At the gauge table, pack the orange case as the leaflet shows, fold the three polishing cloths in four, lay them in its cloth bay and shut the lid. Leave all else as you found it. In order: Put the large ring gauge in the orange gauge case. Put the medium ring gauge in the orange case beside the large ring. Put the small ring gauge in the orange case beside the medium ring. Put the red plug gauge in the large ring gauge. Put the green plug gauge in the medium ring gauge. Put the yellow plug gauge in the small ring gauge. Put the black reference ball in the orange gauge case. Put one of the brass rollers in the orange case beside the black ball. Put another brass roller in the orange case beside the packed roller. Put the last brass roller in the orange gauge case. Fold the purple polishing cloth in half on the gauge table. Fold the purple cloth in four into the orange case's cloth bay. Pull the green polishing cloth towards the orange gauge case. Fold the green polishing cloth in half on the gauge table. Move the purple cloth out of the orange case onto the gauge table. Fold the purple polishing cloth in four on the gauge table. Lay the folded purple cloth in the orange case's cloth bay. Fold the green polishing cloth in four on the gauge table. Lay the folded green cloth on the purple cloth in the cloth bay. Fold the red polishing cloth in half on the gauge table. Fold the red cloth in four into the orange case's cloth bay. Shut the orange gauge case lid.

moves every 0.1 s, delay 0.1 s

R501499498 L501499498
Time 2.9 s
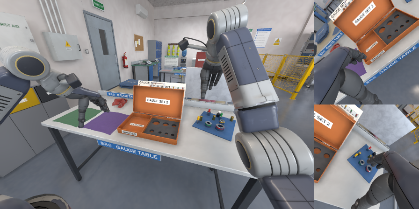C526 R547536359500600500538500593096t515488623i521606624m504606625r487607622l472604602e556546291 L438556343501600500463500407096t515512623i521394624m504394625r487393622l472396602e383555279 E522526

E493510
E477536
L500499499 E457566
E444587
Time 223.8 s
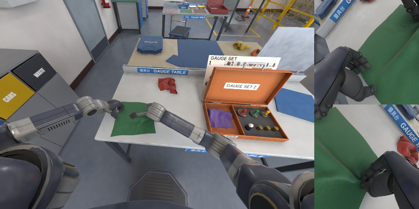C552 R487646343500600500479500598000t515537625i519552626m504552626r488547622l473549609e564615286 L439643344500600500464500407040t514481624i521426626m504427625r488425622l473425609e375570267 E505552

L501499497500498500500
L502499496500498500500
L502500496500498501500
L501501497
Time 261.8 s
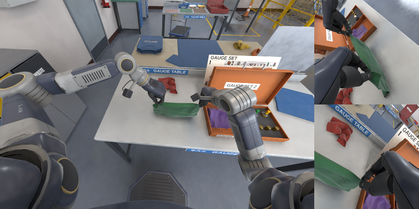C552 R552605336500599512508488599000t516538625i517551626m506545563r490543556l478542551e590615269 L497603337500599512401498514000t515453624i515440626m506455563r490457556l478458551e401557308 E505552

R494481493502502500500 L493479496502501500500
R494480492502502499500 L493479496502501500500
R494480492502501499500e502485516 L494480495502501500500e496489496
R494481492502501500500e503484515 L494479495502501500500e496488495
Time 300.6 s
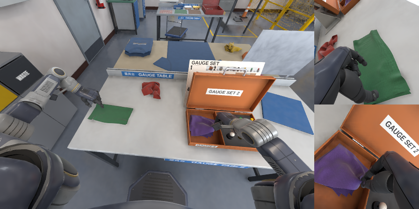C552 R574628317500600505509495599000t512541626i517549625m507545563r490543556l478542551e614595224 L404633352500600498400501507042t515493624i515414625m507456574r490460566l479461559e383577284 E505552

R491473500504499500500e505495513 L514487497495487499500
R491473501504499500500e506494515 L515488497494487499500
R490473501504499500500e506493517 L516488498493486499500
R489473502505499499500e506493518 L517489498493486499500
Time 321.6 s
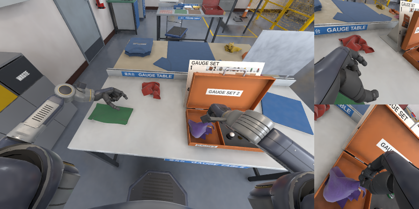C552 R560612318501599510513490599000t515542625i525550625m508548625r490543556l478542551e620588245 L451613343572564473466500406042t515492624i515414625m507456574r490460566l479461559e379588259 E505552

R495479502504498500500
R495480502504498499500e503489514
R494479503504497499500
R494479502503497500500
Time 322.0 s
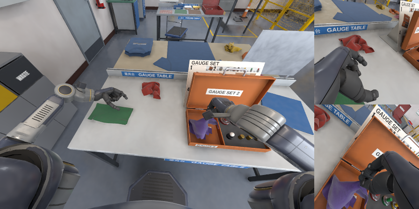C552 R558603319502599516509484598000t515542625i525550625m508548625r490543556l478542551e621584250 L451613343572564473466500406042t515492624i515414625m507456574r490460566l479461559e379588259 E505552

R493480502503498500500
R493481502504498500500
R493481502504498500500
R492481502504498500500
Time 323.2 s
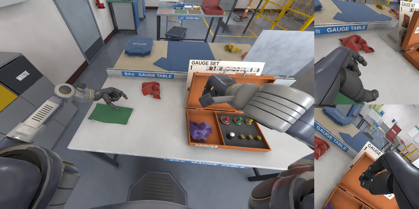C552 R545577325500594534499466594000t514541625i523548625m506550625r490541560l478540554e618569272 L451613343572564473466500406042t515492624i515414625m507456574r490460566l479461559e379588259 E505552

R486484503504498500500l501500502e493482516
R486485503503498500500t501504499i501501500m500499500r500500502e490487518
R486486502503498500500l500500501e490488517
R485489502503498500500
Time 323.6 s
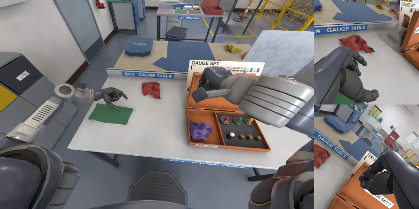C552 R539570326499592538496462592000t514541625i523548625m506550625r490541563l479540556e615562280 L451613343572564473466500406042t515492624i515414625m507456574r490460566l479461559e379588259 E505552

R485491502503498500500t501503499i501502501r500500501
R484492502502497501500t500503499l500500501
R483492503502497501500r500500501
R483492503502498500500t500503499
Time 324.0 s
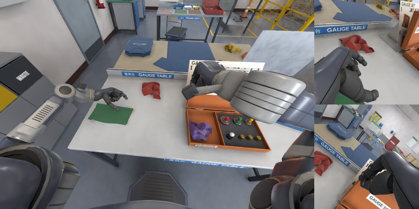C552 R531566328496591542493458591000t515541625i524550626m506550625r490541563l478540557e610557287 L451614343572564473466500406042t515492624i515414625m507456574r490460566l479461559e379588259 E505552

R482493502502498500500
R480493502502497500500i499499499e485489514
R480493503501497500500e484488513
R480495503501498501500e484491513
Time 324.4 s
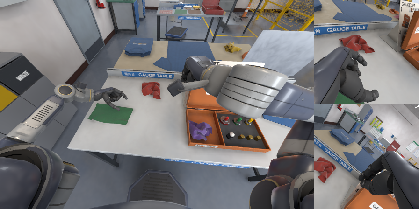C552 R523563330495590544489456589000t515541625i524549625m506550625r490541564l478540558e603552294 L451613343572564473466500406042t515492624i515414625m507456574r490460566l479461559e379588259 E505552

R479496503501498501500e484492513
R481496503501497500500
R484498502501497500500
R488499500
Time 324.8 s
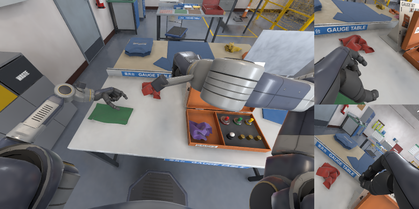C552 R513561332493589545486455588000t514541625i523548625m506550625r490541564l478540558e595548300 L451613343572564473466500406042t515492624i515414625m507456574r490460566l479461559e379588259 E505552

R492499500
R496499500
Ri501502500
hold
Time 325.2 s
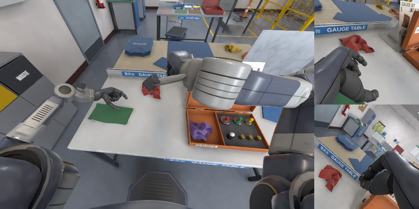C552 R510561332493589545486455588000t514541625i523548625m506550625r490541564l478540558e592547302 L451613343572564473466500406042t515492624i515414625m507456574r490460566l479461559e379588259 E505552

hold
Rt500503498
hold
R502499498
Rt500505499i500501500m500499499
Rt500505499r500500498l501500499
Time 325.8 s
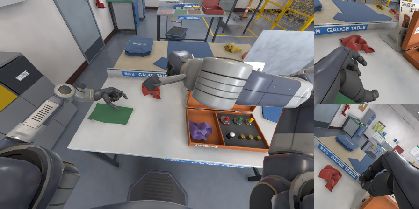C552 R511561332493589545486455588000t514540624i524548625m506550625r490541564l478540558e593547302 L451613343572564473466500406042t515492624i515414625m507456574r490460566l479461559e379588259 E505552

Rm500499499l501500498
Ri501502500r500500498
Rl500500499
Rt500504498
Rm500499500
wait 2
R510504497499500500500t500504499i501503500
R520509494498501500500t500495501i502511502m500508501r500500501l500500501
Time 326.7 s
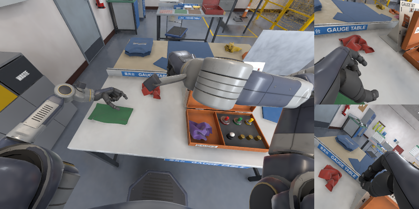C552 R511561332493589545486455588000t514541624i524548625m506550625r490541562l479540556e594548301 L451613343572564473466500406042t515492624i515414625m507456574r490460566l479461559e379588259 E505552

R529515492496502500500t500480501i503523502m500517501r500500502l500500502e525513481
R535519491495503499500t500473500i501532501m501527501
R537521490495504499500t500476500i502525499m500520500r500500502l500500502
R535522490495503499500i498515498m500515499r500500502l500500502
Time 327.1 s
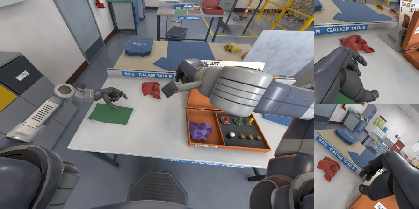C552 R522567329495591540488460591025t514525625i526566627m506565626r490541563l478540557e603553294 L451613343572564473466500406042t515492624i515414625m507456574r490460566l479461559e379588259 E505552

R534523491494503499500t500495500
R533524491494504500500r500500502e524524463
R532525491494504500500e522525460
R533527491494503499500e517526456
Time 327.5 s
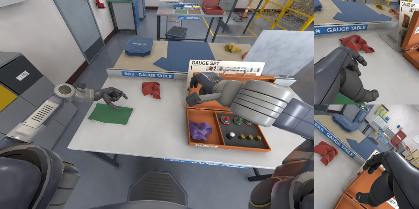C552 R537578325497595532493467594053t514512625i524581626m507580625r490541565l478540559e615565279 L451613343572564473466500406042t515492624i515414625m507456574r490460566l479461559e379588259 E505552

R533528491493503499500t501501500i500499500e515526453
R533528492493504500500e510525452
R531530492493504500500e506524453
R528531492493503500500e502521455
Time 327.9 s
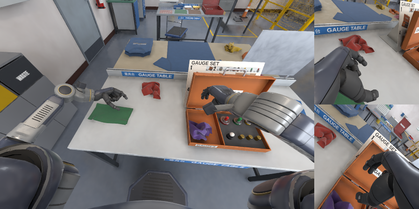C552 R554592321499598521499479598052t515513624i524580626m507580625r490541566l478540559e622580253 L451613343572564473466500406042t515492624i515414625m507456574r490460566l479461559e379588259 E505552

R524532493493503500500
R520534493493504500500
R515536494493504500500
R512537495494503500500e494512480
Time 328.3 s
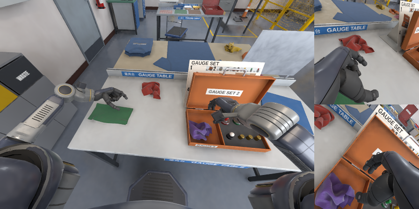C552 R563606318500599512503488599052t515513624i524580626m506580625r490541566l478540559e621586241 L451613343572564473466500406042t515492624i515414625m507456574r490460566l479461559e379588259 E505552

R509535495494503500500
R506531495495503500500
R503524497496502500500
R501517497
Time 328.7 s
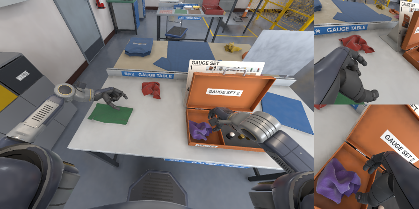C552 R567621316500600503508497600052t515513625i524580626m506580625r490541566l478540559e618591233 L451613343572564473466500406042t515492624i515414625m507456574r490460566l479461559e379588259 E505552

R501509498499501500500
hold
hold
hold
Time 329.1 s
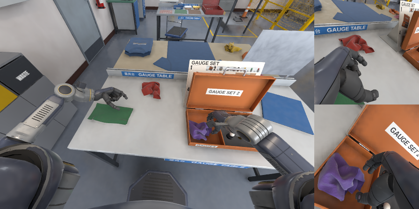C552 R567626316500600500509500600052t515513625i524580626m506580625r490541566l478540559e617593232 L451613343572564473466500406042t515492624i515414625m507456574r490460566l479461559e379587259 E505552

hold
hold
R499499500
hold
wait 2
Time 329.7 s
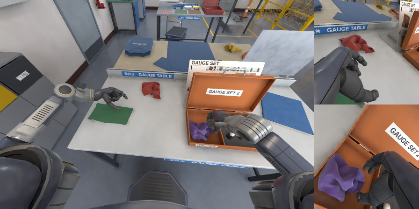C552 R567626316500600500509500600052t515513624i524580626m506580625r490541566l478540559e617593233 L451613343572564473466500406042t515492624i515414625m507456574r490460566l479461559e379588259 E505552

R497502500t500497500i500503500m500504500
R493505502500501500500
R491509503500502500500m500503500
R491511504500503499500
R493513503500503499500
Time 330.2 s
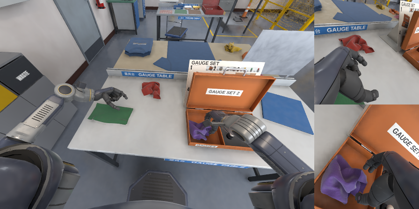C552 R564629317500600500511500599058t515510624i524583626m507583625r490541566l478540559e615597237 L451613343572564473466500406042t515492624i515414625m507456574r490460566l479461559e379588259 E505552

R496514502500503500500
R498515501
R499516501500502500500e497504498
R499515500500502500500
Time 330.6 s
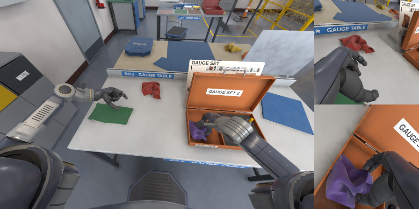C552 R562634318500600500515500599058t515510624i524583626m507583625r490541566l478540559e614599238 L451613343572564473466500406042t515492624i515414625m507456574r490460566l479461559e379587259 E505552

R499513500
R500511500500501500500
R501507499
R500503499501501500500
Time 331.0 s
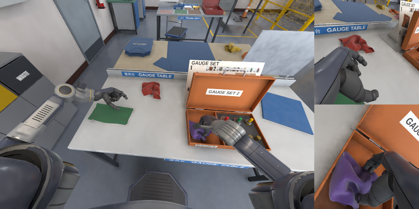C552 R562641319500600500517500599058t515510624i524583626m507583625r490541566l478540559e612601237 L451613343572564473466500406042t515492624i515414625m507456574r490460566l479461559e379588259 E505552

hold
R500500499
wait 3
Rt500502500i500498500m500498500
Rt500505500i500495500m500495500
hold
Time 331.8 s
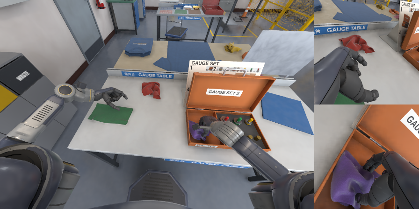C552 R562642319500600500518499598056t515511624i524582626m507583625r490541566l478540559e612602236 L451613343572564473466500406042t515492624i515414625m507456574r490460566l479461559e379588259 E505552

Rt500505500i500495500m500495500
Rt500504500i500495500m500495500
Rt500504500i500495500m500495500
Rt500504500i500494500m500495500
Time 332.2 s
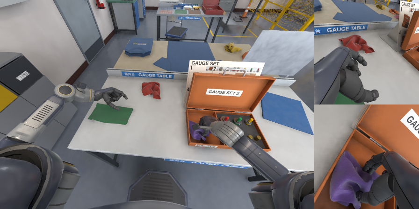C552 R562642319500600500518499598046t515516625i524577626m506577625r490541566l478540559e612602236 L451613343572564473466500406042t515492624i515414625m507456574r490460566l479461559e379588259 E505552

Rt500504500i500494500m500495500
Rt500504500i500494500m500495500
Rt500504500i500494500m500495500
Rt500505500i500494500m500495500
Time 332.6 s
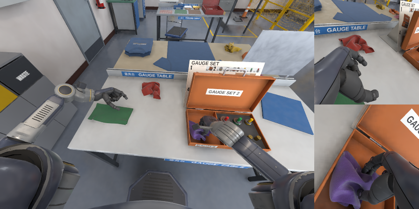C552 R562642319500600500518499598035t515520625i524570626m506571625r490541566l478540559e612602236 L451613343572564473466500406042t515492624i515414625m507456574r490460566l479461559e379588259 E505552

Rt500505500i500494500m500495500
Rt500505500i500494500m500495500
Rt500505500i500494500m500495500
Rt500505500i500494500m500495500
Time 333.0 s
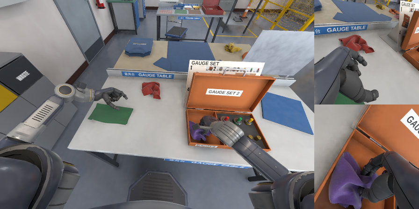C552 R562642319500600500518499598023t515526625i524563626m506565625r490541566l478540559e612602236 L451613343572564473466500406042t515492624i515414625m507456574r490460566l479461559e379588259 E505552

Rt500506500i500493500m500495500
Rt500506500i500493500m500495500
Rt500506500i499493499m500495500
Rt500506500i499492499m500495500
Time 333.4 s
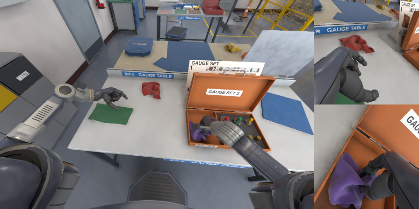C552 R562642319500600500518499598011t515532625i524556626m506559625r490541566l478540559e612602236 L451613343572564473466500406042t515492624i515414625m507456574r490460566l479461559e379588259 E505552

Rt500506499i500493498m500495500
Rt500507499m500495500
Rt500508499m500494500
Rt500503499i499497499m500494499
